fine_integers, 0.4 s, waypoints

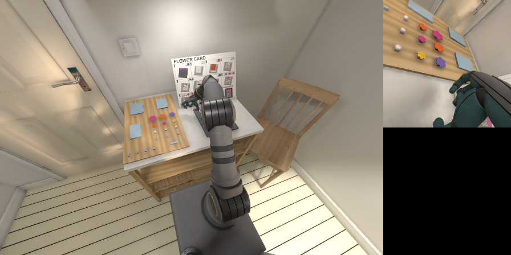R 572 -43 49, -4 -5 -100, 64 76 -7, 32, tips 12 9 92, 13 70 92, 6 37 62. Base. Head -18 50. Camera 13 135 579, 61 -20 -77, -31 -95 0
57162,-4266,4910,-10741,-29304,987,3153,1225,941,9163,1313,7031,9210,552,3677,6197,0,0,0,-3128,8725

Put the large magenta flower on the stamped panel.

59472,12546,4953,-8732,-30122,254,3206,1215,916,9165,1327,6993,9215,553,3678,6209,2,0,-1,-3106,8728
